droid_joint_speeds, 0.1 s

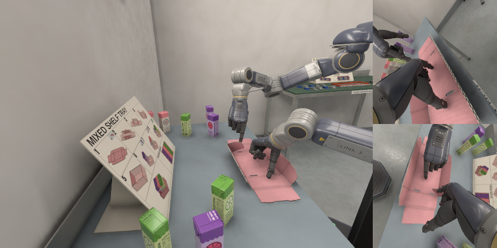R joints 26 67 -63 73 68 -90 -33, 542 -122 962, -8 -30 -95, 32 89 -31, 72, tips 15 -12 123, 15 107 123, 6 44 75, -10 40 67, -21 39 59. L joints 34 50 -70 85 68 -67 -56, 515 40 894, 26 0 -97, -3 100 0, 70, tips 15 12 122, 16 -104 124, 6 -43 74, -10 -40 67, -21 -39 60. Torso joints 603. Base. Camera 774 584 1293, 1 -93 -37, -100 2 -7

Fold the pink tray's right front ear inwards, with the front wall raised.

[0.18, 0.05, -0.01, 0.55, -0.11, -0.27, 0.48, 0.25, 0.000, 0.000, 0.000, 0.000, 0.000, 0.000, 0.000, 0.000, 0.000, 0.000, 0.000, 0.000, 0.000, 0.000, 0.000, 0.00, 0.00, 0.00, 0.00, 0.00, 0.00, 0.00, 0.42, 0.000, 0.000, 0.000, 0.000, 0.000, 0.000, 0.000, 0.000, 0.000, 0.000, 0.000, 0.000, 0.000, 0.000, 0.000, 0.000, 0.000, 0.000, 0.00]
